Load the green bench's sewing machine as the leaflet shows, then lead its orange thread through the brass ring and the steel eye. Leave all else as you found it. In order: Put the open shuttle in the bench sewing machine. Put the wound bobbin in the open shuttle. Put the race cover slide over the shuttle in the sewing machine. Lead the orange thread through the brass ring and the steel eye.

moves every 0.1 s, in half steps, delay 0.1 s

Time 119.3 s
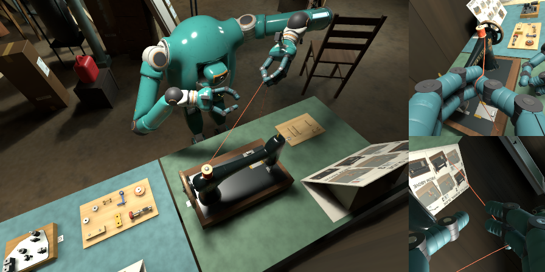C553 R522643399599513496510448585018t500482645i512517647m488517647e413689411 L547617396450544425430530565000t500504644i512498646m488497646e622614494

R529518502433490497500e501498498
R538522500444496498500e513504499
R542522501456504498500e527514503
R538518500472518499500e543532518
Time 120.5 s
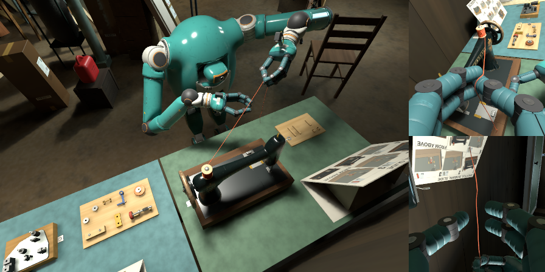C553 R534649400598507481519500598018t500482645i512517647m488517647e423697416 L547617396450544425430531565000t500504644i512498646m488496646e622614494

hold
R507506497t500501500i500498500m500498500
R514512497498500499500t500505499i500496499m500496499
R524520496497500501500t500501500i500499500m500499500
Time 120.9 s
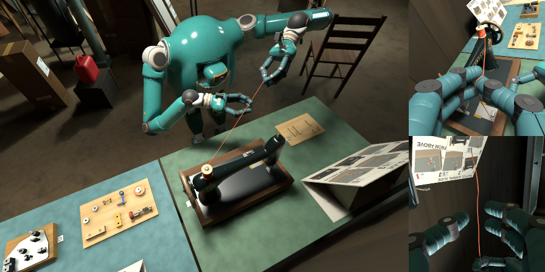C553 R535650400598507481519500598016t500483645i512516647m488516647e423697416 L547617396450544425430531565000t500504644i512498646m488497646e622614494

R529526495496500502500t500504499i500497499m500497499
R532524494t500499500i500500501m500501500
R532522494497500501500
R529514495t500498501
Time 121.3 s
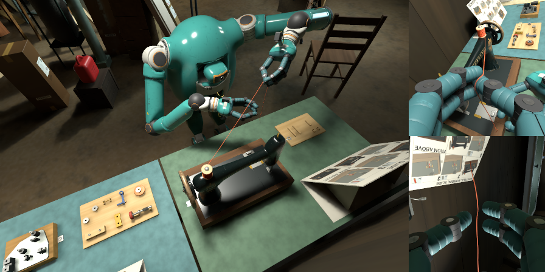C553 R541655399598507481519502598012t500485645i512515647m488514646e427698417 L547617396450544425430531565000t500504644i512498646m488496646e622614494

R527508496
R519502496
R514500497i500500499
hold
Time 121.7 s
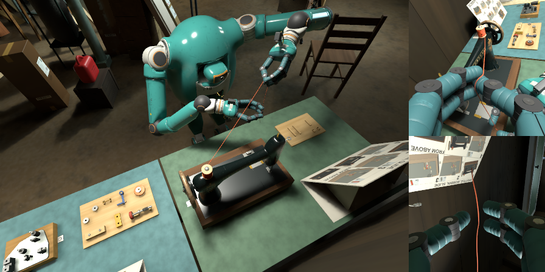C553 R547657398598507481519503598014t500483645i512515647m488515646e431699417 L547617396450544425430531565000t500504644i512498646m488496646e622614494

hold
hold
Rt500505500i500496500m500496500
hold
Rt500505500i500496500m500496500
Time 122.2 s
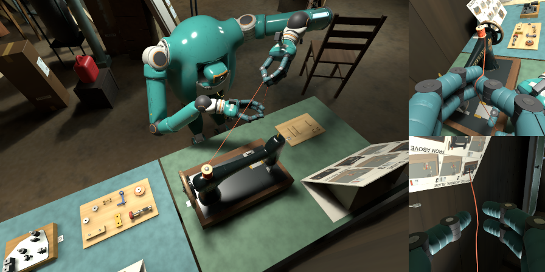C553 R547657398598507481519503598011t500486646i512513646m488514646e432699417 L547617396450544425430531565000t500504644i512498646m488496646e622614494

Rt500505500i500496500m500496500
Rt500505500i500496500m500496500
Rt500505500i500496500m500496500
Rt500504500i500495500m500496500
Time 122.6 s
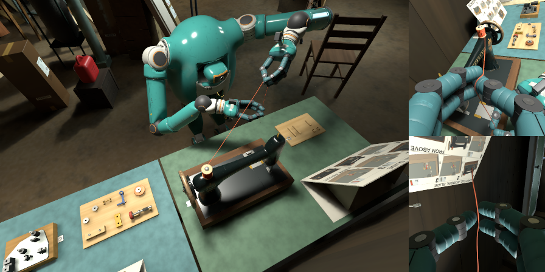C553 R547657398598507481519503598000t500492646i512509646m488509646e432699417 L547617396450544425430531565000t500504644i512498646m488496646e622614494

Rm500496500
Rt500503498i500498499m500498499
Rt500507497i500496498m500495498
Rt500509496i500494497m500494497
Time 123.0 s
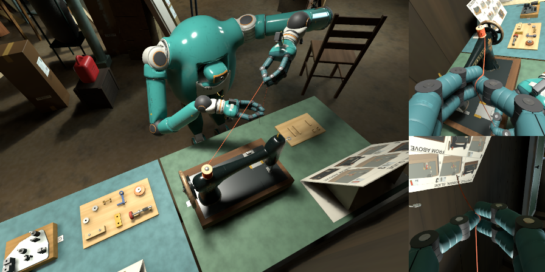C553 R547657398598507481519503598000t500495645i512505646m488506646e432699417 L547617396450544425430531565000t500504644i512498646m488496646e622614494

hold
hold
hold
hold
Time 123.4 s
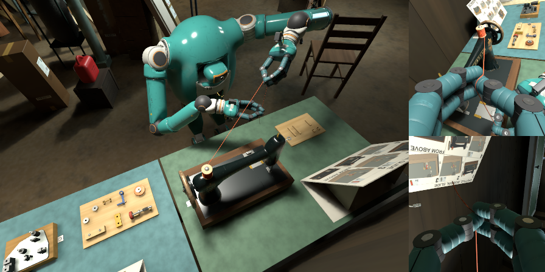C553 R547657398598507481519503598000t500499643i512503645m488504645e432699417 L547617396450544425430531565000t500504644i512498646m488496646e622614494

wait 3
L498506499504502498500t500495498i500504498m500504499
L499512497507504493500t500504500i500495500m500495500
L497520493510506488500t500517501i500484501m500484501
L497528491514506485500t500520501i500482500m500483500
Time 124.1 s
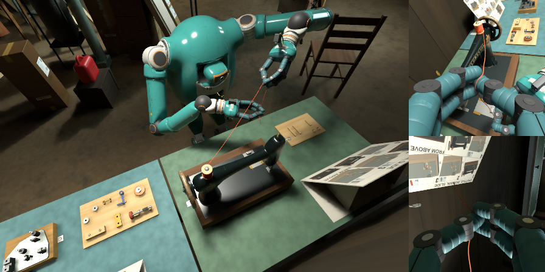C553 R547657398598507481519503598000t500500643i512503645m488504645e432699417 L547618395451548428432531567000t500505644i512496646m488494646e621614493

L497530491517506485500t500518501i500481501m500483501
L497528491515506484500i500488500
L497528491515506484500
L497530491515506484500
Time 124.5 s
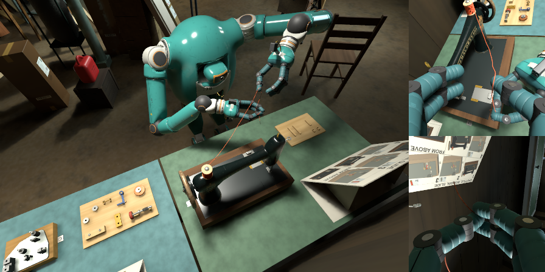C553 R547657397598507481519503598000t500500643i512503645m488504645e432699417 L547625394454562437440530574032t500525646i512476647m488476647e619613486

L495530492514506485500
L495530492514506485500
L497522493513506487500
L499516494510504492500
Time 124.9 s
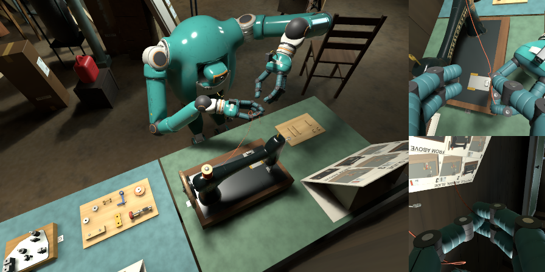C553 R547657397598507481519503598000t500500643i512503645m488504645e432699417 L546632392459574447447528580034t500526646i512475646m488475647e615612479

L499508497505502496500
hold
hold
hold
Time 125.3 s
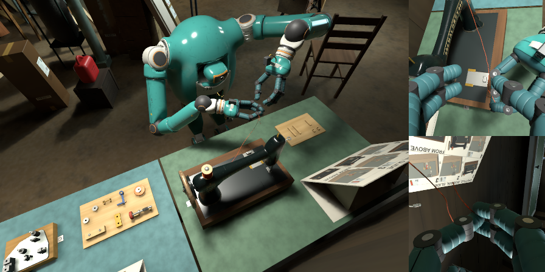C553 R547657398598507481519503598000t500500643i512503645m488504645e432699417 L546633392460577450449527582034t500526646i512475646m488475647e614612476

hold
hold
hold
hold
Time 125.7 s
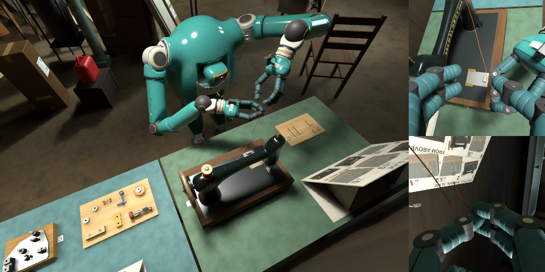C553 R547657397598507481519503598000t500500643i512503645m488504645e432699417 L546633392460577450448527581034t500526646i512475646m488475647e614611477

hold
hold
hold
hold
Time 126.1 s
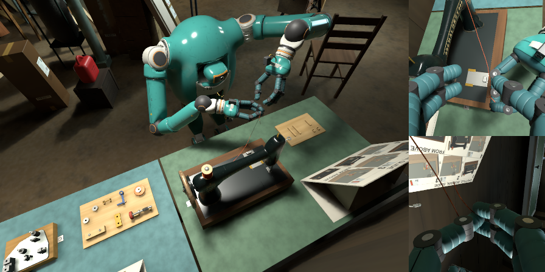C553 R547657397598507481519503598000t500500643i512503645m488504645e432699417 L546633392460577450448527581034t500526646i512475646m488475647e614611477

hold
hold
hold
hold
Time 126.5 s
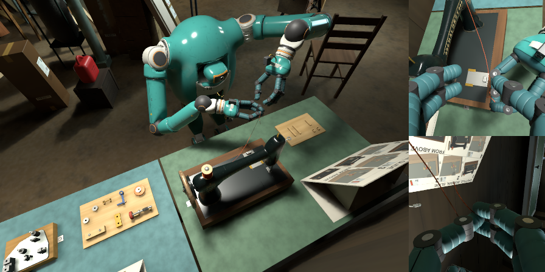C553 R547657397598507481519503598000t500500643i512503645m488504645e432699417 L546633392460577450448527581034t500526646i512475646m488475647e614611477

hold
hold
hold
hold
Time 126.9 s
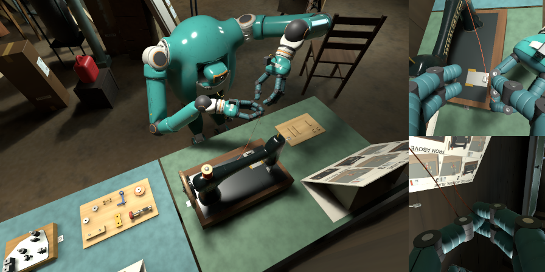C553 R547657397598507481519503598000t500500643i512503645m488504645e432699417 L546633392460577450448527581034t500526646i512475646m488475647e614611477

hold
hold
hold
hold
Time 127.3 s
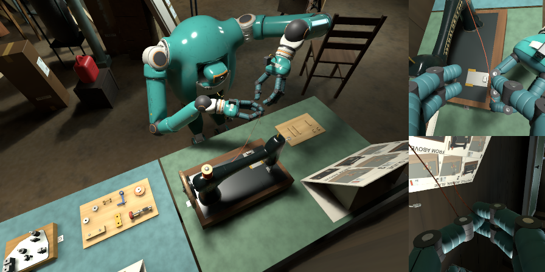C553 R547657398598507481519503598000t500500643i512503645m488504645e432699417 L546633392460577450448527581034t500526646i512475646m488475647e614611477

hold
hold
hold
hold
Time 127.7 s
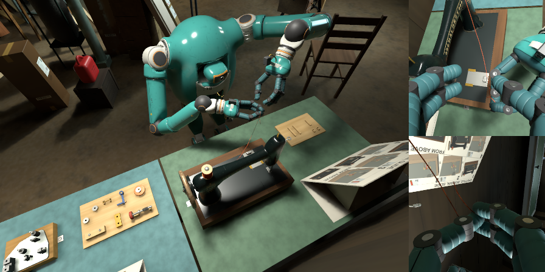C553 R547657398598507481519503598000t500500643i512503645m488504645e432699417 L546633392460577450448527581034t500526646i512475646m488475647e614611477

hold
hold
hold
hold
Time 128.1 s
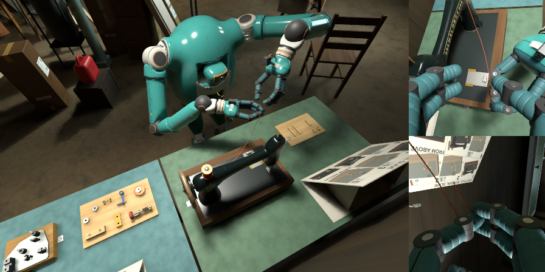C553 R547657398598507481519503598000t500500643i512503645m488504645e432699417 L546633392460577450448527581034t500526646i512475646m488475647e614611477

hold
hold
hold
hold
